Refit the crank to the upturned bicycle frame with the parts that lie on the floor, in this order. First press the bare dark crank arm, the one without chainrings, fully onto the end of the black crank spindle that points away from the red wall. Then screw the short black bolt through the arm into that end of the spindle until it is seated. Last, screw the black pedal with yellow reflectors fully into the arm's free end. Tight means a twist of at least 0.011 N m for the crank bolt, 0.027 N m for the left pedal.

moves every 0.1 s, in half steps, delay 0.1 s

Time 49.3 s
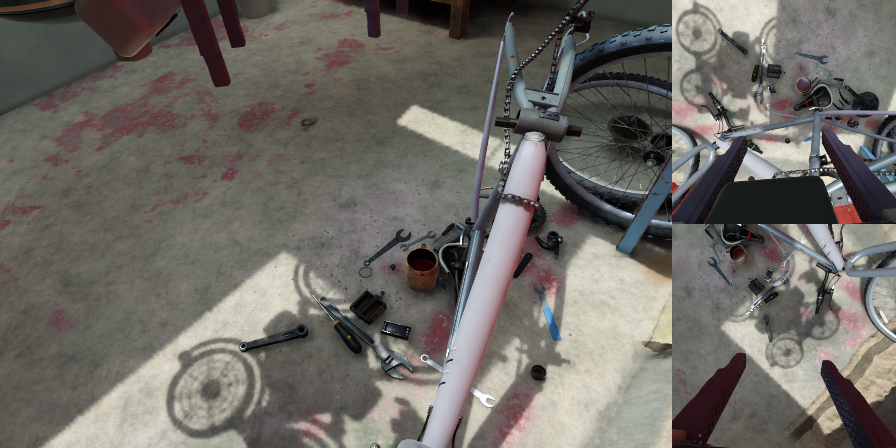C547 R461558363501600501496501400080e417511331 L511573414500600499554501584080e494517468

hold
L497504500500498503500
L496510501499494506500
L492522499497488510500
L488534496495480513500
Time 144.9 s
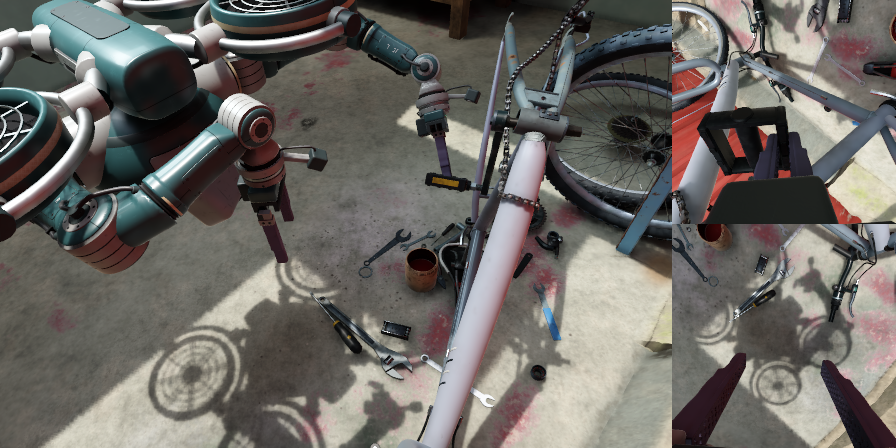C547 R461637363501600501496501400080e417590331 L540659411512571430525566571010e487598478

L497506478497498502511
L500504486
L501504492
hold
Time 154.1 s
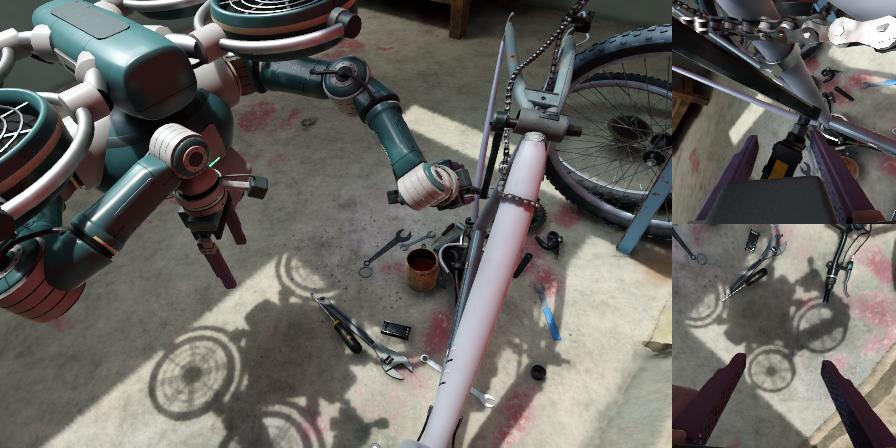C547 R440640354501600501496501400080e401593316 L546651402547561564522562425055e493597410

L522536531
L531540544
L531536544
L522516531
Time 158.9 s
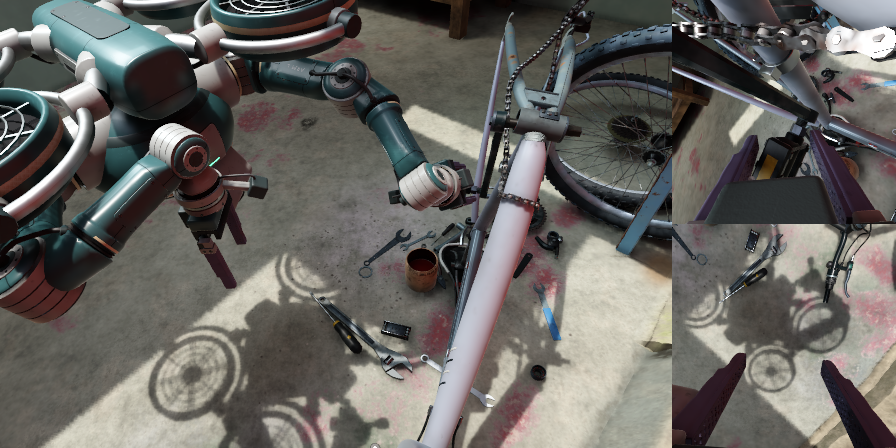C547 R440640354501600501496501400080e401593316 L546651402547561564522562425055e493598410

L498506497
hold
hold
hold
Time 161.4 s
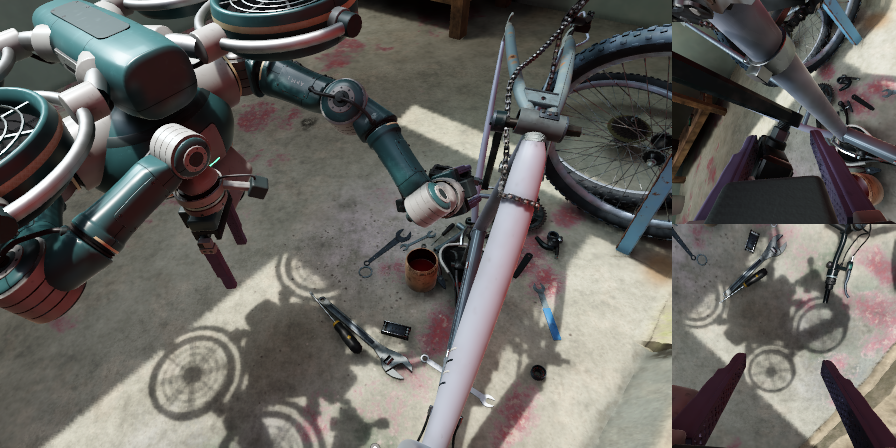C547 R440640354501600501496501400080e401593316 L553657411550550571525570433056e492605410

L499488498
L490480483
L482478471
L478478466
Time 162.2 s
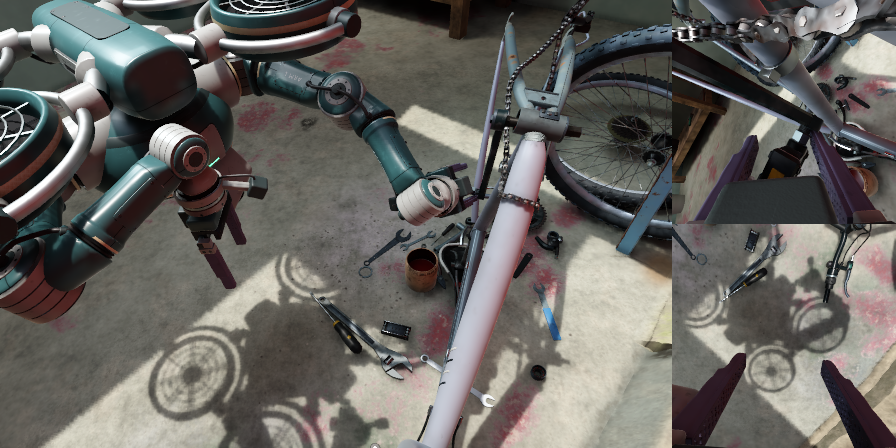C547 R440640354501600501496501400080e401593316 L547651403550551570524569432055e491601406

L510526510
L523532533
L531532544
L531528544
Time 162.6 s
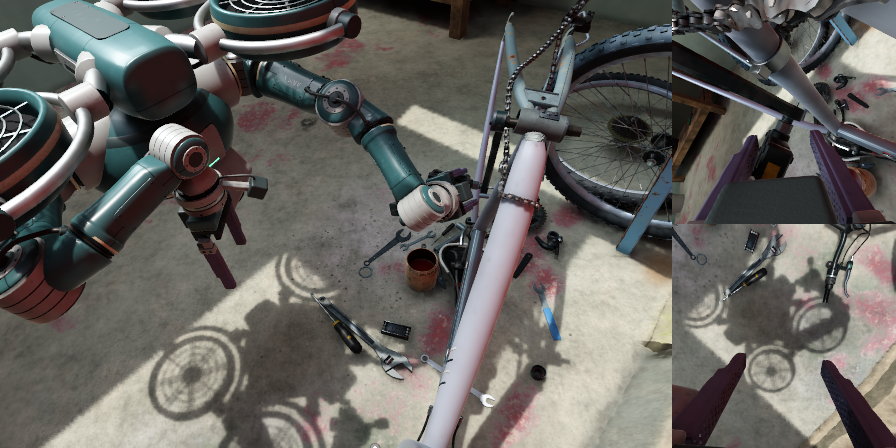C547 R440640354501600501496501400080e401593316 L550656406550551570524569432055e491605408

L523510533
L510490517
L495478493
L484478477
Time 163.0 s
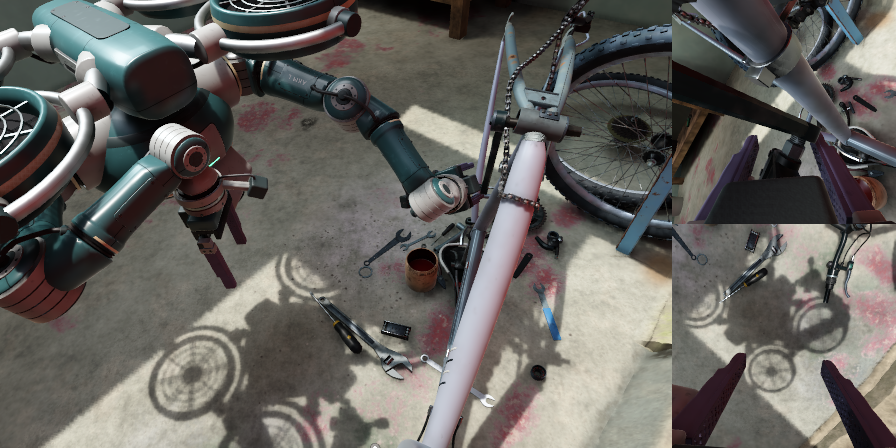C547 R440640354501600501496501400080e401593316 L553657412551551570524569432055e493603411

L479478471
L478478469
L480478468
L480482472
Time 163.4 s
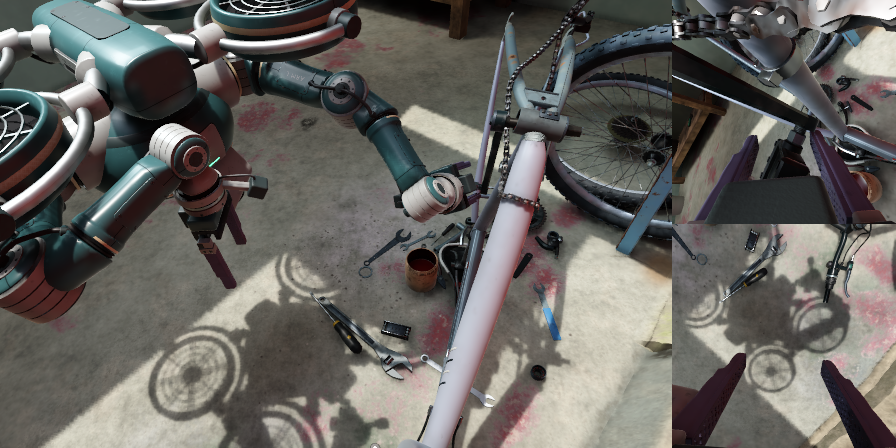C547 R440640354501600501496501400080e401593316 L549652406551551570524569432055e492601408

L485498476
L491512484
L495514493
hold
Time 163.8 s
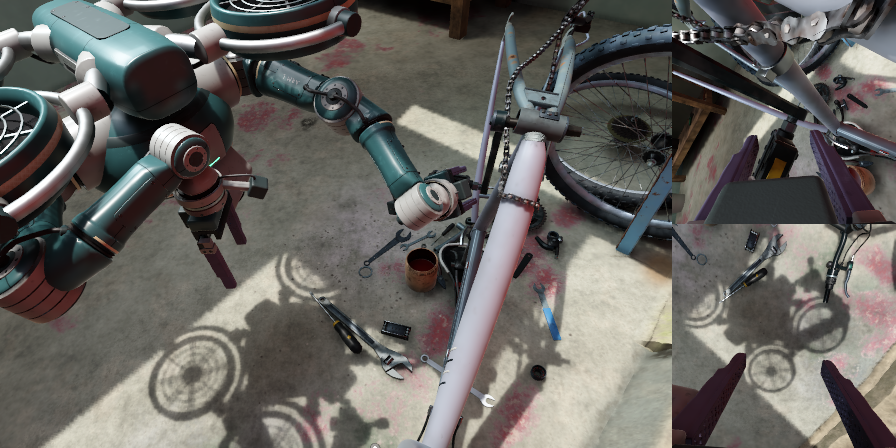C547 R440640354501600501496501400080e401593316 L547652401550551570524569432055e489603404

hold
hold
hold
L518514536503500498500
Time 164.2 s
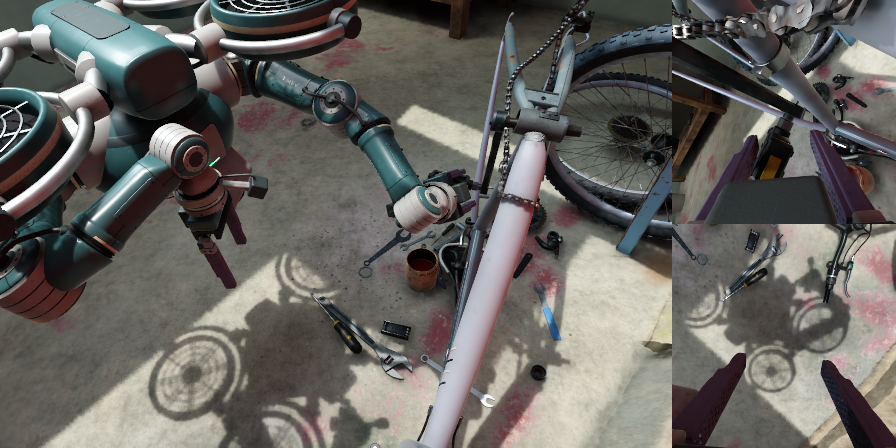C547 R440640354501600501496501400080e401593316 L547652401550551570524569432055e489603404

L537526572506500498500
L540526577506500498500
L533518557
L515504521
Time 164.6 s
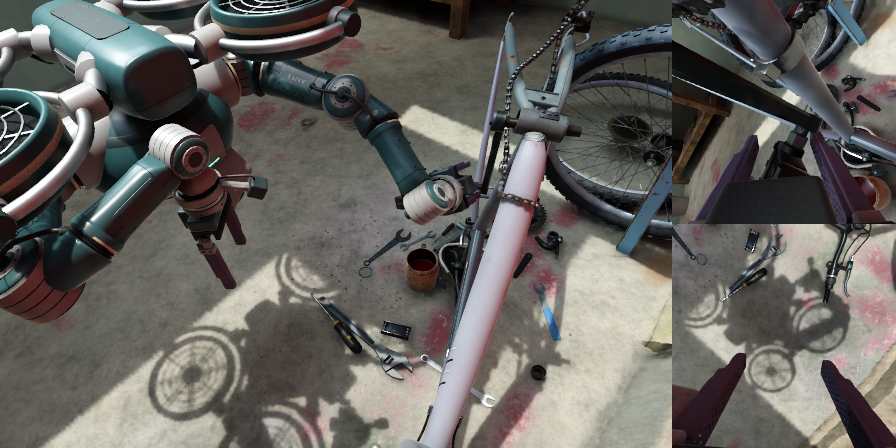C547 R440640354501600501496501400080e401593316 L553657414551547572525571435055e494604412

L499490496
L489480481
L485478476
L484478474
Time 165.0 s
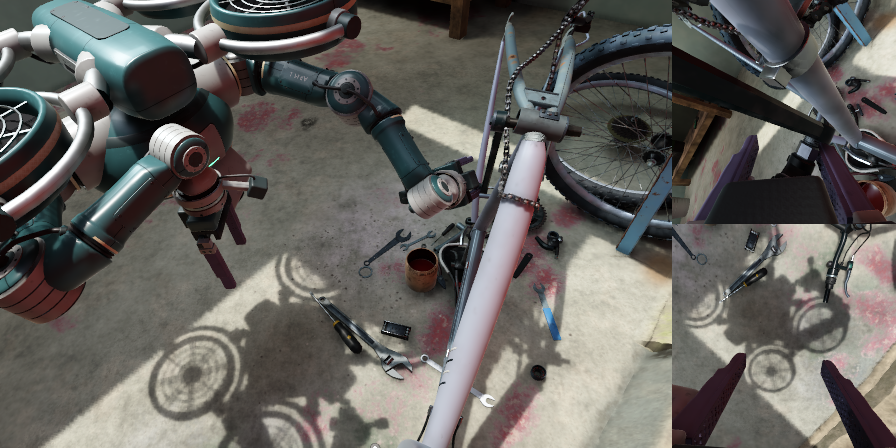C547 R440640354501600501496501400080e401593316 L553655413551548571525571434055e494602412

L483480473
L484480474
L488484477
L493496480
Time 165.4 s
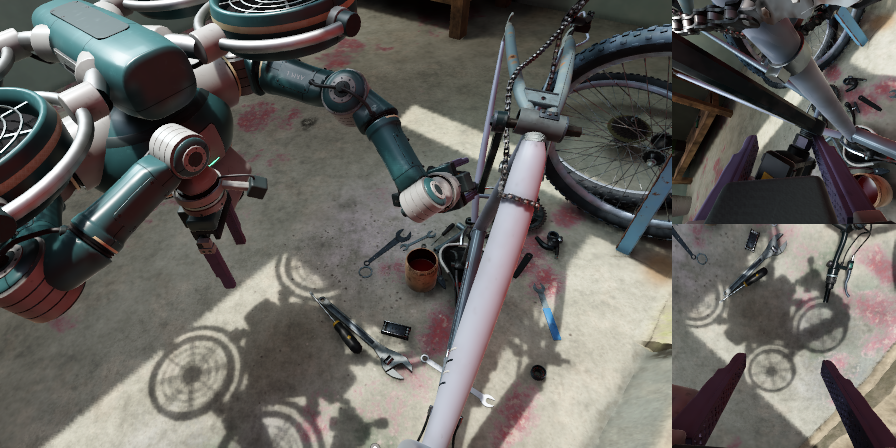C547 R440640354501600501496501400080e401593316 L549651408551548571525571435055e492601409

L499510488
L515522511
L527526537
L532526551
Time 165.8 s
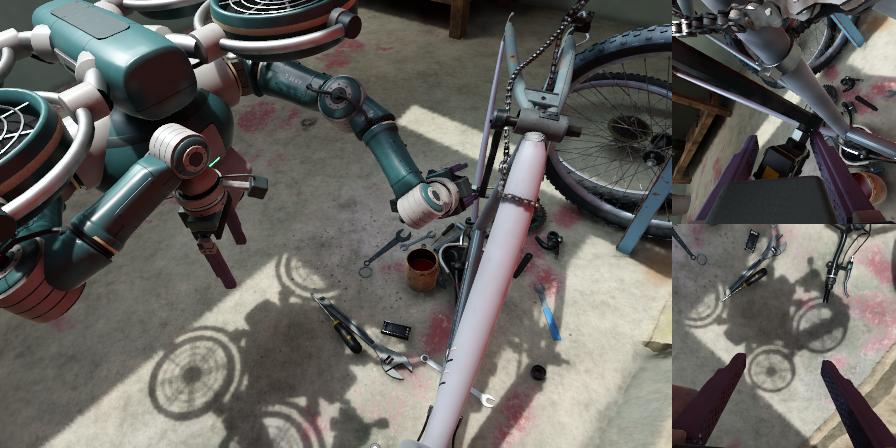C547 R440640354501600501496501400080e401593316 L550654408551548572525571434055e492603409

L529520548
L516504523
L502490499
L489482481
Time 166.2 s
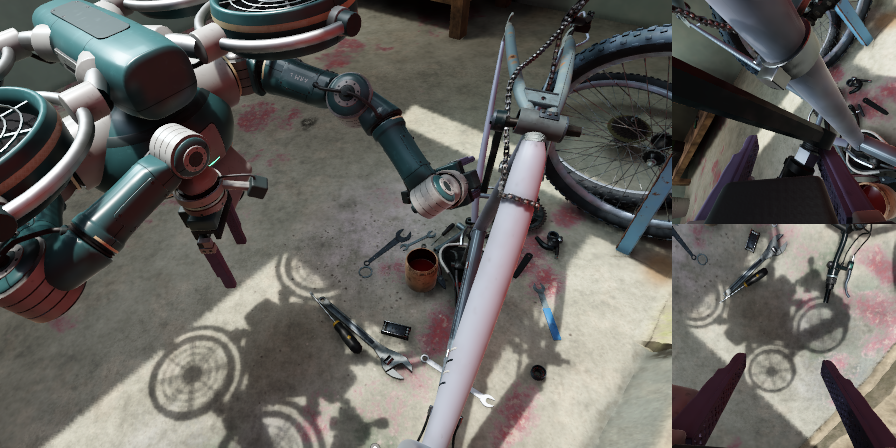C547 R440640354501600501496501400080e401593316 L555656416551548572525571435055e494603413

L484480474
L485478472
L487476472
L490476473
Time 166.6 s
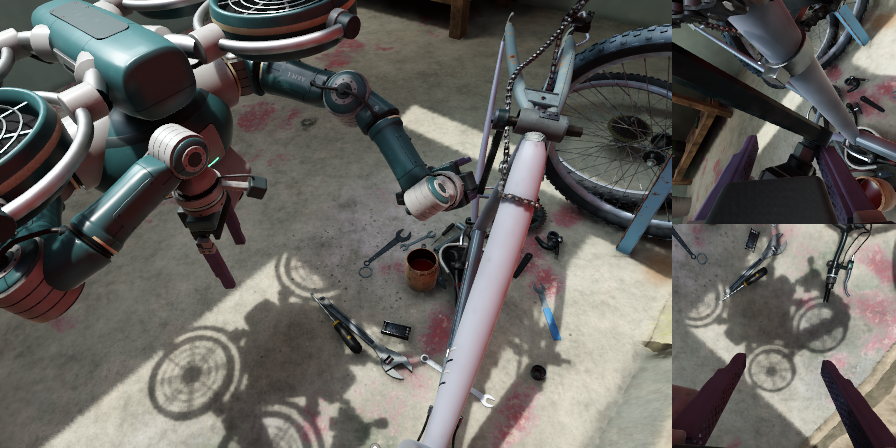C547 R440640354501600501496501400080e401593316 L551653411551548572524572435056e493602410

L495476472
L501488477
L507500483
L510504490
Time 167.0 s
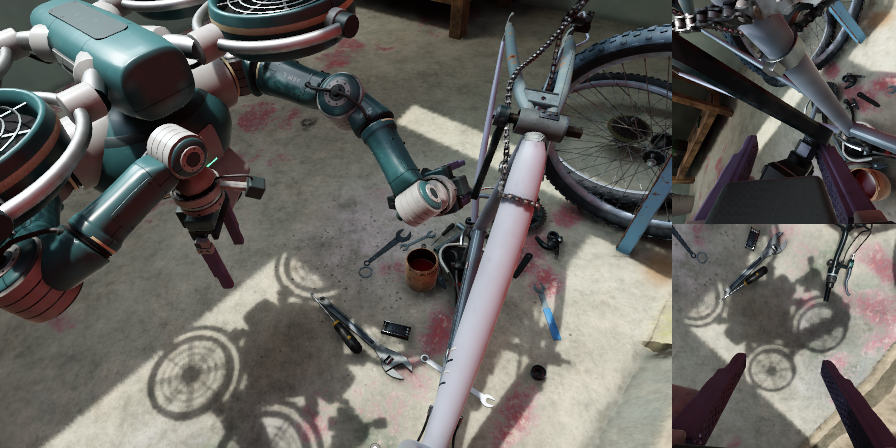C547 R439640354501600501496501400080e401593316 L548652406551548572524572435055e491602407

hold
hold
hold
hold
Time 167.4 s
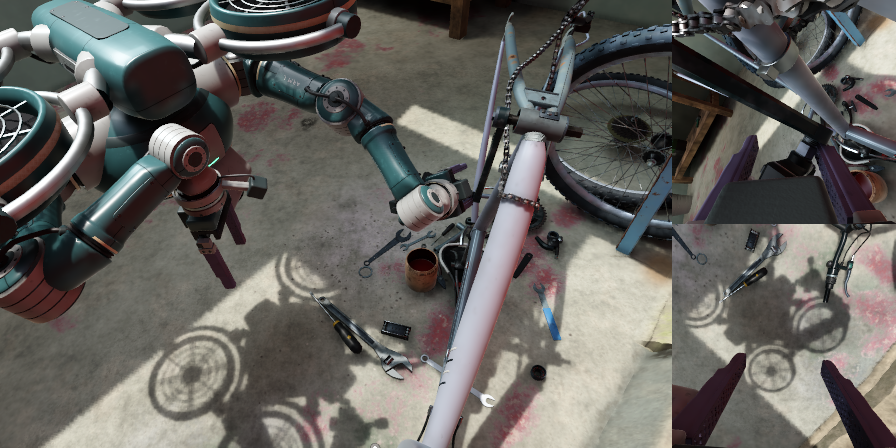C547 R440640354501600501496501400080e401593316 L548653406551548572525572435055e490603406

L503500498497500500500
L501504494496500501500
L501512492494500502500
L500518490490500503500
L501520494485500506500
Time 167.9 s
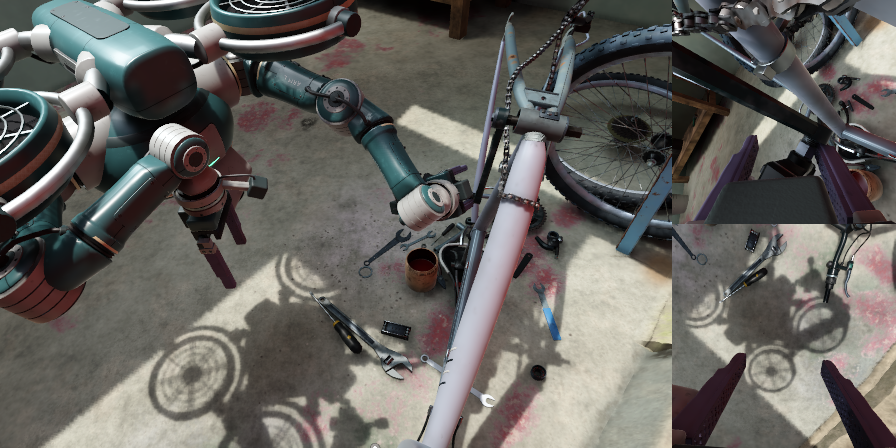C547 R440640354501600501496501400080e401593316 L549654405551550570525570433055e490604406

L502522499481498508500
L503524505475498510500
L505528507474498511500
L503526508478498511500
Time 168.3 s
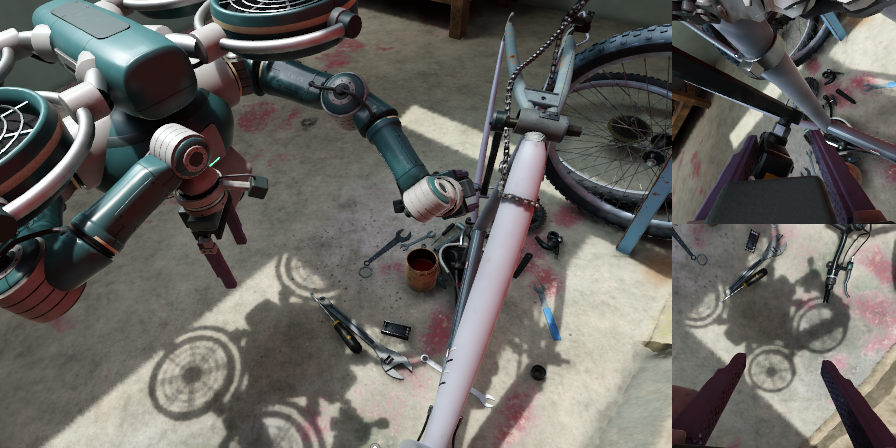C547 R441640354501600501496501400080e401593316 L550658405547563562521560423055e494600412

L501522504481498508500
L500522503
hold
hold
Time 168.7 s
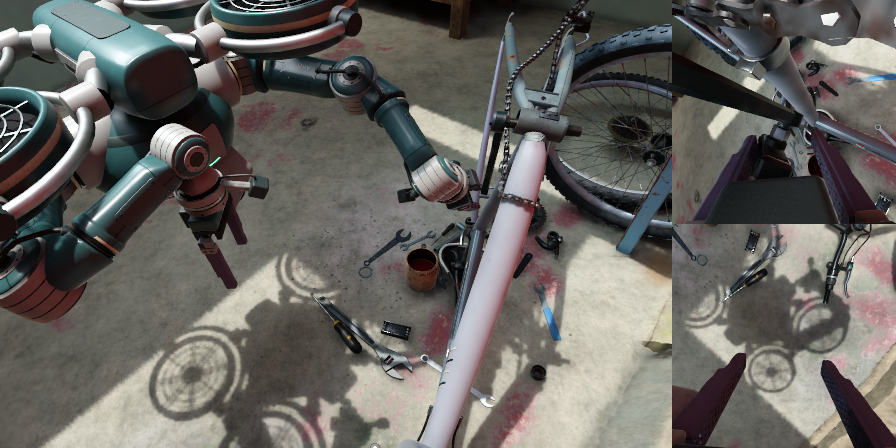C547 R441640354501600501496501400080e401593316 L550659405543570557520554418057e496599415

L498514504497502500503
L498506504497502500507
L500500507
L504496512500500500500
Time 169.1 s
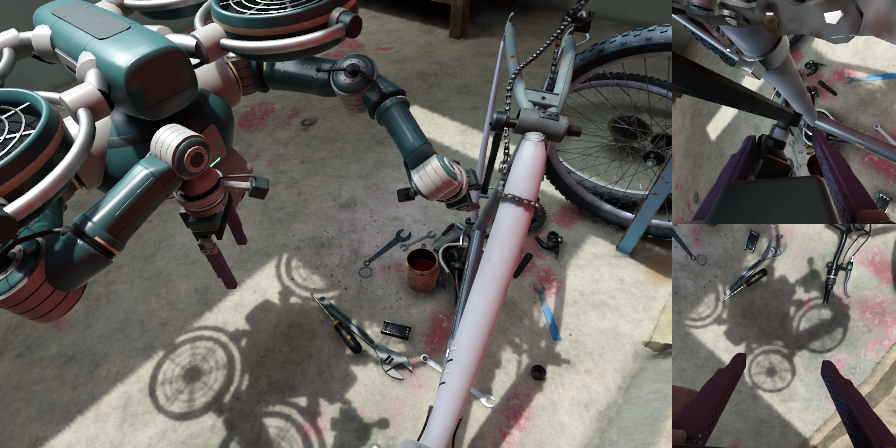C547 R440640354501600501496501400080e401593316 L550659406543571556519554418064e497598417

L515502531506500498500
L526510547511500495500
L522510538511500495500
hold
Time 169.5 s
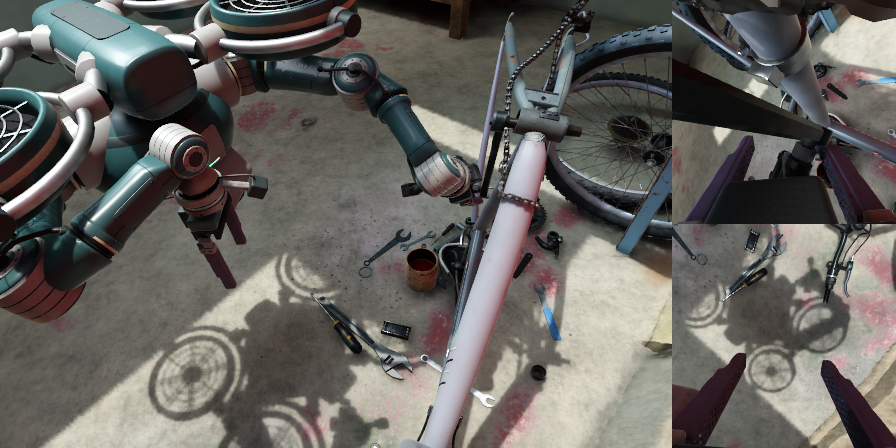C547 R440640354501600501496501400080e401593316 L554660413545566560521558421064e497600419

hold
L499500496500500500478
hold
L500500500
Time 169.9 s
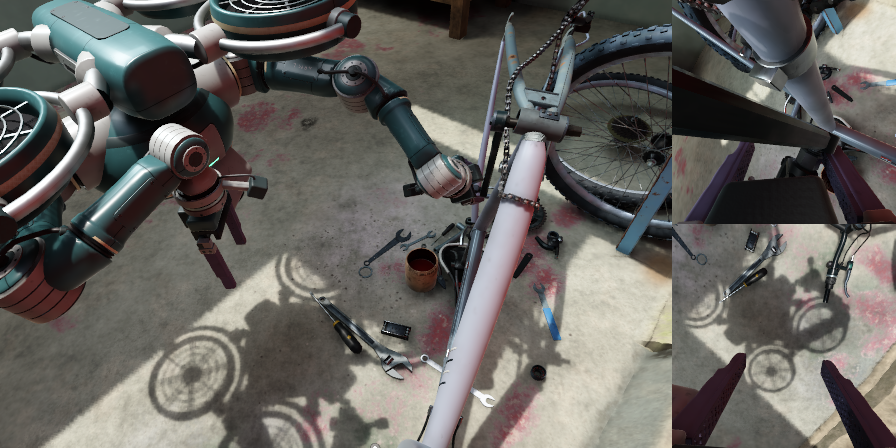C547 R440640354501600501496501400080e401593316 L554660413545566561521558422064e497600418

hold
hold
hold
hold
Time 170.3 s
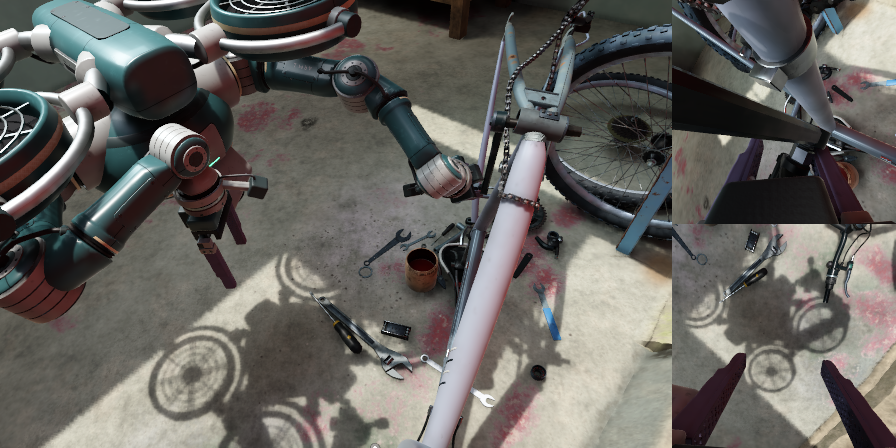C547 R440640354501600501496501400080e401593316 L554660413545566561521558421042e497600418

hold
L500498500
L497494495
L493488490
L490482483
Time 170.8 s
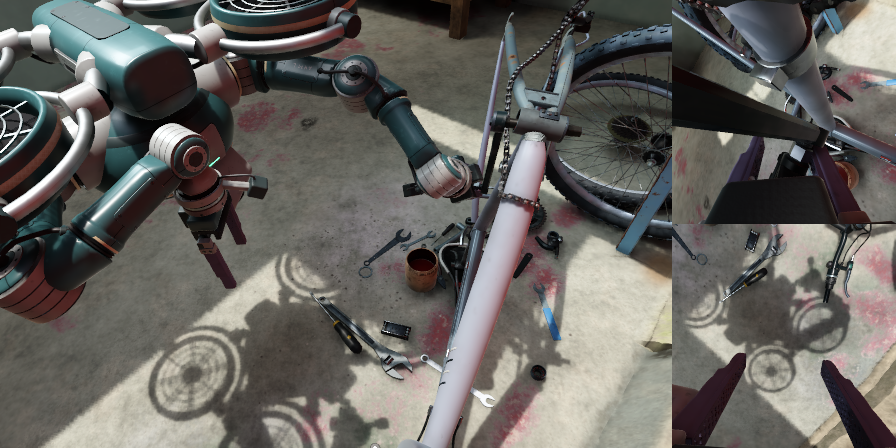C547 R440640354501600501496501400080e401593316 L553659412545566561521558422042e497599418

L489478481
L487476482
L487478482
L487480482
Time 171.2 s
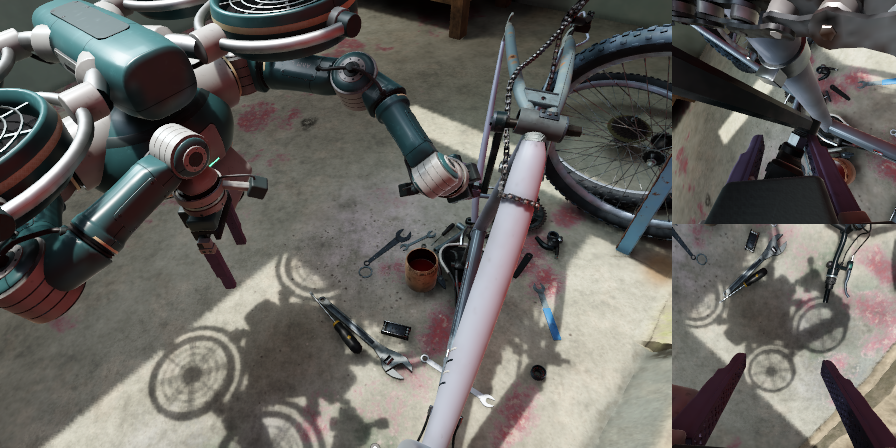C547 R440640354501600501496501400080e401593316 L551655408545566561521558421042e497597417

L490482485500500500522
L494488492
L499494498
hold
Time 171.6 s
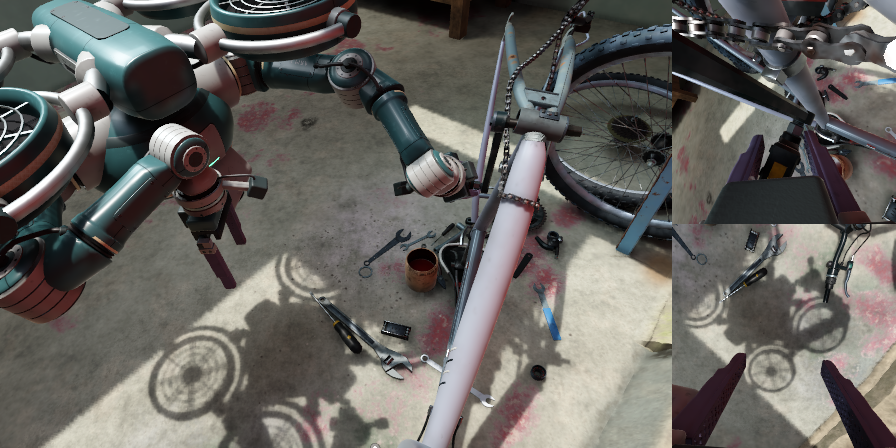C547 R440640354501600501496501400080e401593316 L549652406545566560521558421042e496595416

L500500500
hold
hold
hold
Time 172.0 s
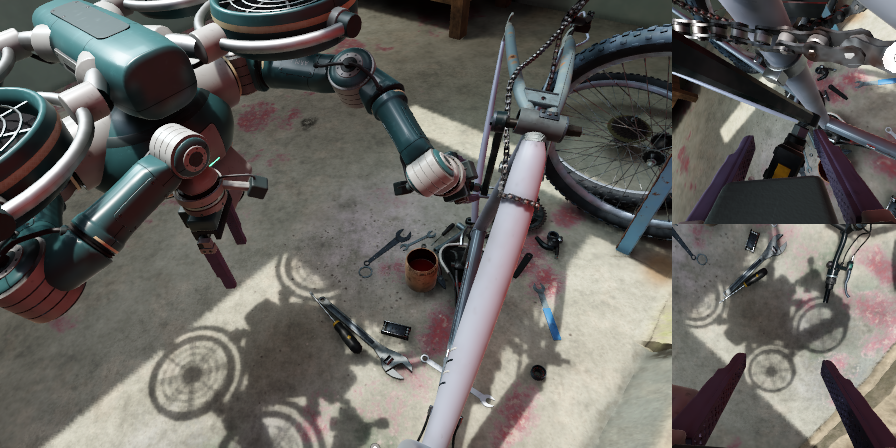C547 R440640354501600501496501400080e401593316 L549652406545566561521558421064e496595416

hold
hold
L509516513
L520532525497500500500
L526540533
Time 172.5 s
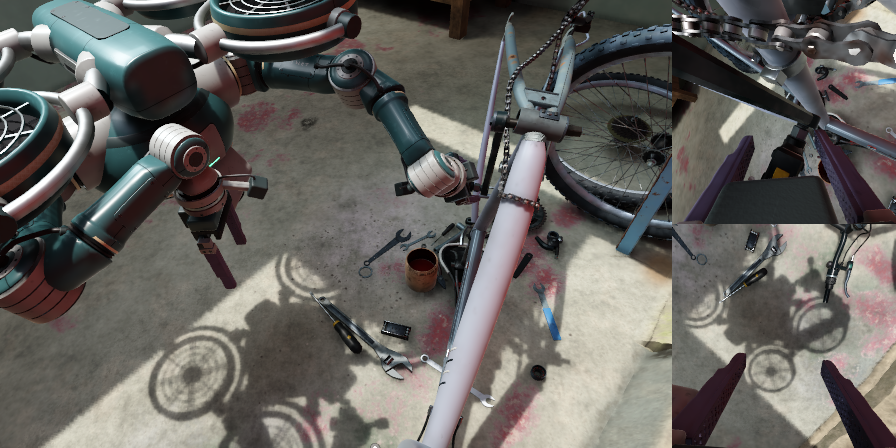C547 R440640354501600501496501400080e401593316 L551655408545566560521558421064e497597417

L524538530498500501500
L513524518498500501500
L503508505
hold
